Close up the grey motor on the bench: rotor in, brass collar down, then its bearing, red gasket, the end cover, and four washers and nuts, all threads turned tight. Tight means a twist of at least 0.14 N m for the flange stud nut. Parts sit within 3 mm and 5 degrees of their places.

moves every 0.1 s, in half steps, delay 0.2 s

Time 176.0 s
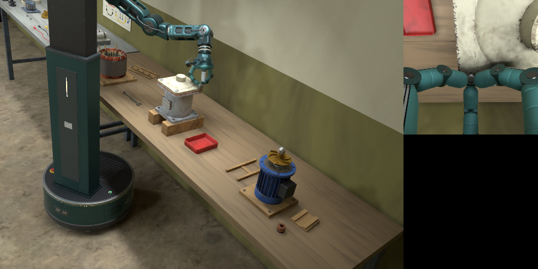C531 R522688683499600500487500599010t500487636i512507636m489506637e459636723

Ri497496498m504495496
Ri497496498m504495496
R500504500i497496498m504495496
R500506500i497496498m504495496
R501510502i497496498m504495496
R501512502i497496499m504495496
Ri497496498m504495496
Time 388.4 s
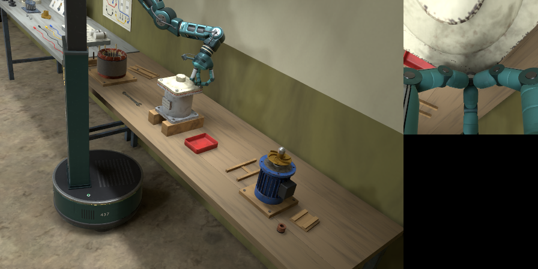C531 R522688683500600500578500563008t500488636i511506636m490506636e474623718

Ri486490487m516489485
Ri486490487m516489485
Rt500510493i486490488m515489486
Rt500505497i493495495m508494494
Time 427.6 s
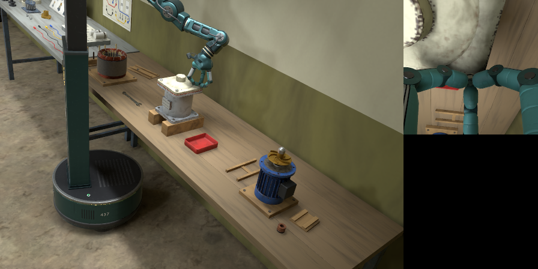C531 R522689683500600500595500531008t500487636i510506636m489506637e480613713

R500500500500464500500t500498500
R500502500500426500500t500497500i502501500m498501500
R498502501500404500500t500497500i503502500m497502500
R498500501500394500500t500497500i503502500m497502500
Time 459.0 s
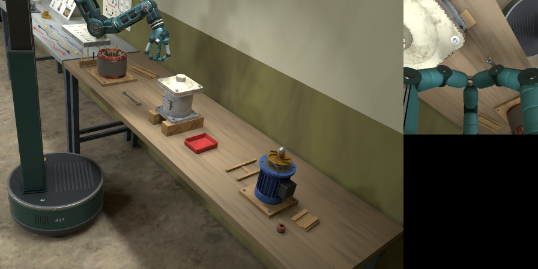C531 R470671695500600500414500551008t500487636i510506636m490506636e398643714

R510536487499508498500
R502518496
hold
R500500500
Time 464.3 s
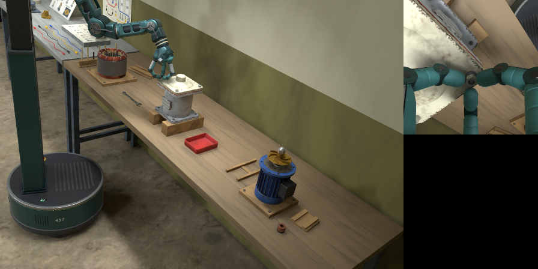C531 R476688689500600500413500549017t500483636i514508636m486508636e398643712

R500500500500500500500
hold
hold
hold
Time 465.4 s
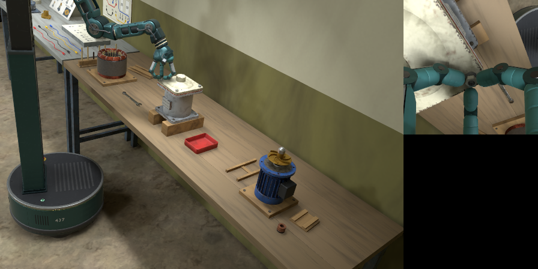C531 R476688689501600500408501540017t500483636i515508636m486508636e397643712

R497500500500550500500t500505500i496498500m504497500
R498500501501588502500t500504500i496498500m500500499
R500502500501606502500t500499500i496498500m500500499
R501502502500612500500t500502498i497498498m505497497
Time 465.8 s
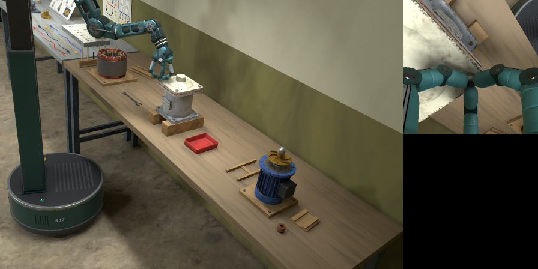C531 R476688689501600500421500561010t500487637i511506636m488507637e398643713

R501502502500612500500t500503497i496498496m506496496
R503502500500610500500m506496497
R503502500500610500500
R503502500501612502500i495497496m507496496
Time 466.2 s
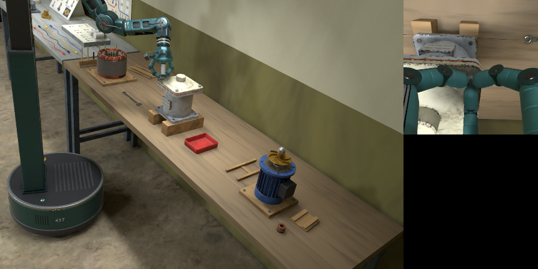C531 R476688689501600501492499600010t500487636i510506636m488507637e407637715

R502502499501612502500t500504498i494497496
R502502499501604502500i493496495m508496495
R502502499501564502500t500505497i492496494m508495495
R502502499503524500500
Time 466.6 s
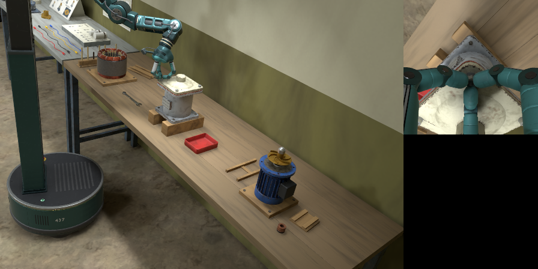C531 R476688689501600500560500580009t500487636i511506636m488507637e421623713

Rt500506497i490495493m509495494
Rt500506496i490494492m510494493
Rt500505497i492495494m508496495
R500502500500496500500t500502499i497498498m503498498
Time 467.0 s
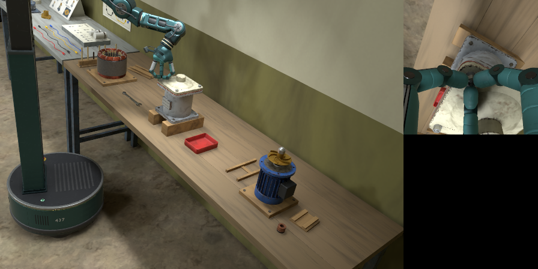C531 R476688689500600500581500559009t500488636i511506637m489507637e426616710

R500500500500488500500t500499500i501500500m499500500
R500502500500450500500t500498500i501501500m499501500
R500502500500412500500t500497500i502501500m498501500
R498500501500392500500t500497500i503502500m497502500
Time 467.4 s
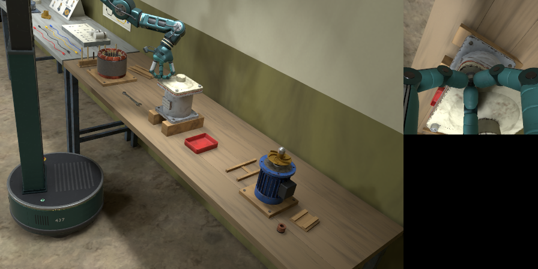C531 R476688689500600500578500562009t500488636i511506637m489507637e426617711

R498500501500388500500
R498500501500390500500t500498500m498501500
R500500500499390498500
R499500498499390498500
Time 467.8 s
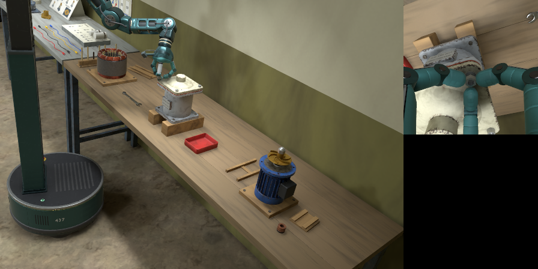C531 R476688689500600501516499599016t500484636i514508636m486508636e413632715

R497502500498390501500
R499500498500388500500
R499500498499396498500
R500500497499436498500
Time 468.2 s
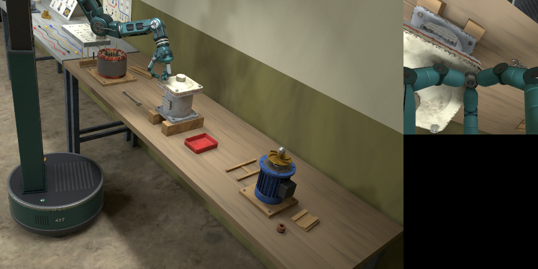C531 R476688689500600500431499572018t500483636i515508636m485509637e401641714

R502500499499478498500
R500500500500496500500
hold
hold
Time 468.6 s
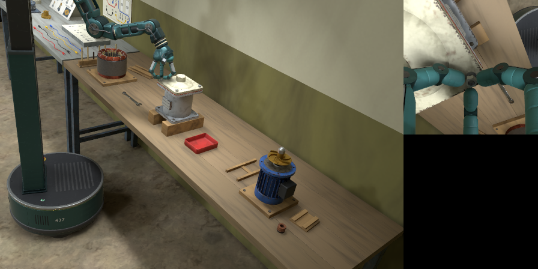C531 R476688689501600500408501540018t500483636i515508636m485509637e397643712

R497502500501546502500
R497502500501590502500
R501500502500608500500
R504498502499602498500
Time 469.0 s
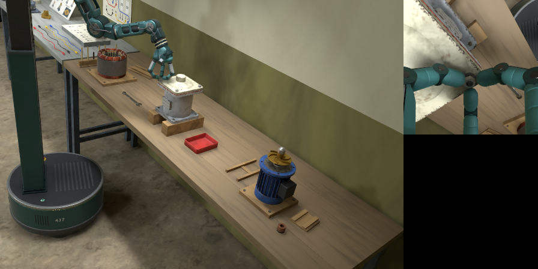C531 R476688689500600500419500559018t500483636i515509637m485509637e397643712

R503498500499564498500
hold
hold
R500500500500500500500
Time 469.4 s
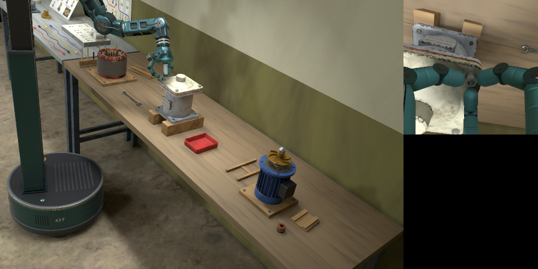C531 R476688689501600500466500594018t500483636i515509637m485509637e404639715

hold
hold
hold
hold
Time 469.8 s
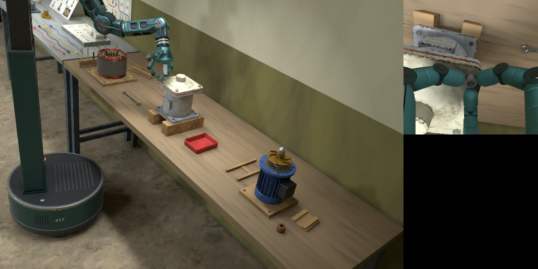C531 R476688689501600500466500594018t500483636i515509637m485509637e405639715

R500500500500502500500t500505501i496497500m504497500
R497500500500512500500
R498500501501550502500t500505500i496497500m505497500
R501500502501590502500t500505500i495497500m501500500
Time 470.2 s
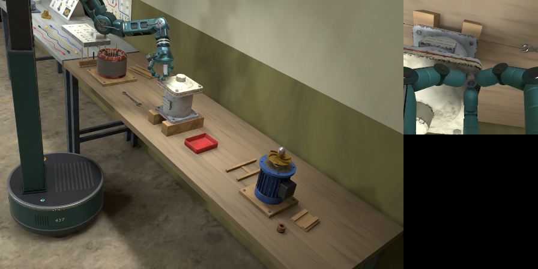C531 R476688689501600500468500595014t500485637i513508637m487508637e405639715

R501500502500608500500t500500499i499500499m501499499
R502502499500610500500t500503497i496497496m505497496
R502502499500612500500
R502500499500606500500t500504498i495497497
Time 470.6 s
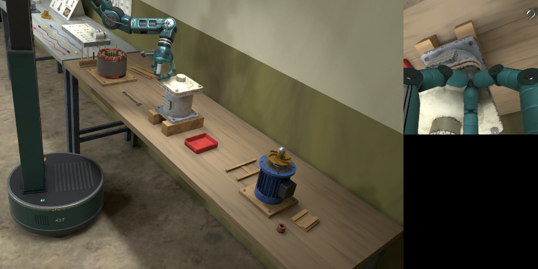C531 R476688689501600500522500598009t500487638i511506637m488507637e414631715

R499498498501566502500t500504498i494497497m506497497
R499498498501524502500i494496496
Rt500505497i493496495m507496496
Ri492495494m507496495
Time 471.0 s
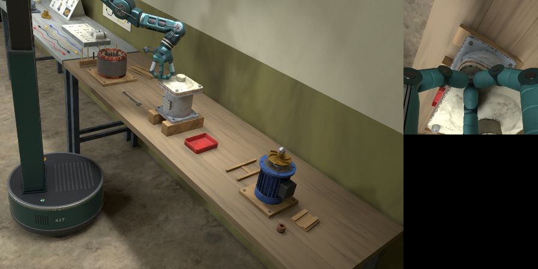C531 R476688689500600500580500560008t500488636i511506637m489506637e426617710

Rt500504498i494496496m506497496
R500502500500496500500t500501499i498499499m502499499
R500502500500488500500t500499500i501500500m499500500
R500502500502450499500t500498500i501501500m499501500
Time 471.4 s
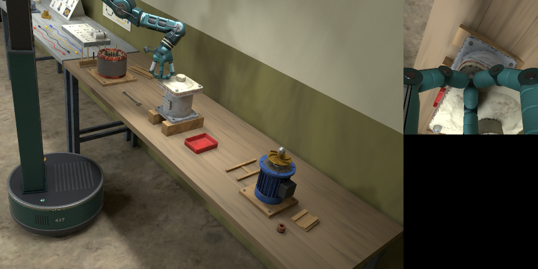C531 R476688689500600500580500559008t500488636i511506637m489506637e426616710

R501502502502412499500t500497500i502501500m498501500
R498502501499392498500t500497500i503502500m497502500
R498500501497388500500t500496500i504502500m497502500
R500500500497388500500
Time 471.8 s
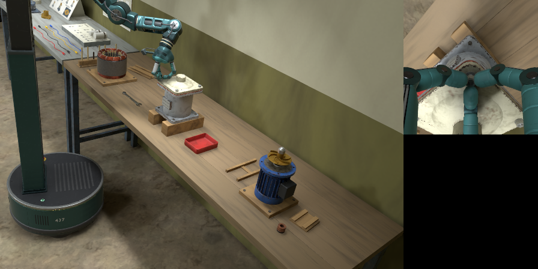C531 R476688689501600501555499583011t500486636i512507637m488507637e421624713

R500500500499388498500
R499500498499390498500
R499500498499390498500i499500500
R499500498500390500500
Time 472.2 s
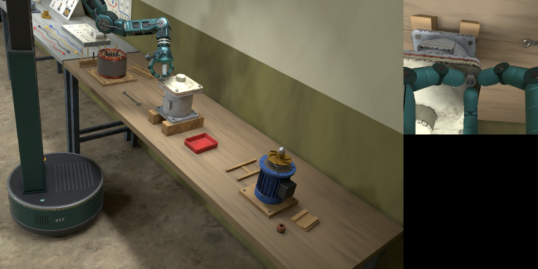C531 R476688689500600501465500594019t500482636i516509637m485508637e407637715

R499500498499398498500
R499500498499436498500
R499500498499476498500
R500500500
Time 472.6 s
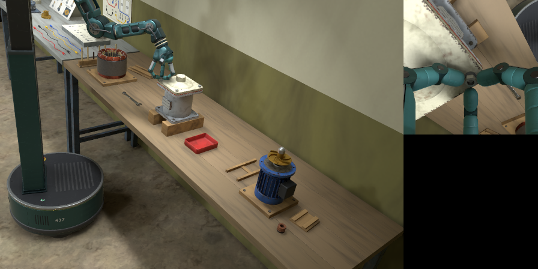C531 R476688689500600500413500549018t500482636i515509637m485509637e397643712

hold
Rt500503500i497499500m503498500
R500502500501502502500t500505500i496497500m505497500
R500502500501512502500
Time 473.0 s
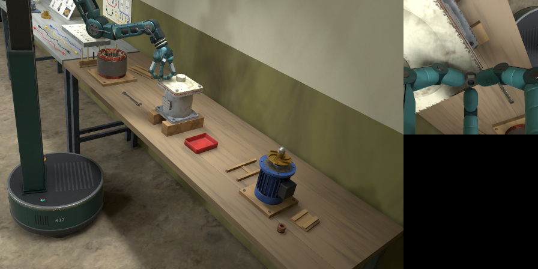C531 R476688689501600500408501540018t500482636i515509637m485509637e396643712

R498500501500550500500t500504501i495497500m505497500
R498500501500588500500t500504500i500500499m500500499
R500502500501608502500t500502498i497498497m504498496
R501502502501610502500t500502497i496497496m505497495
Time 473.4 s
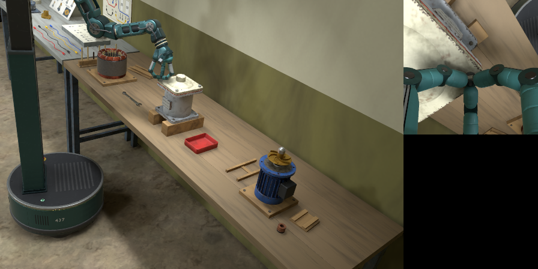C531 R476688689501600500421501562009t500487637i511506637m489506638e397643713

R501502502500610500500
R500500500500612500500i496498498m505497497
R500500500500612500500t500503498
R500502500501610502500i495497497m506496496
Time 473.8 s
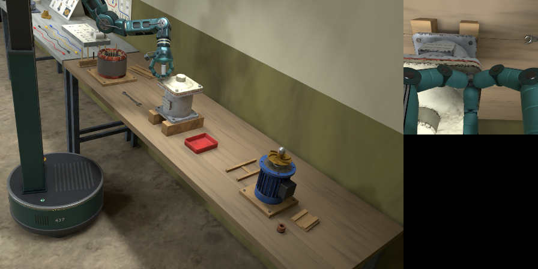C531 R476688689501600501491500600009t500487636i511506636m489506636e407637715

R502502499501610502500t500504498m507496496
R502502499501604502500i494496496m508496495
R500500500498566501500t500505497i493496495
Ri492496495m509495494
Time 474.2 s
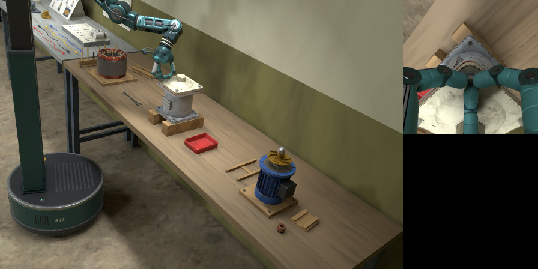C531 R476688689501600501560499580008t500487635i511506636m489506636e421623712

Rt500505496i491495494
Rt500506496m510494493
Rt500505497i493496495m508495495
R498502501502498499500t500502499i497499498m503498498
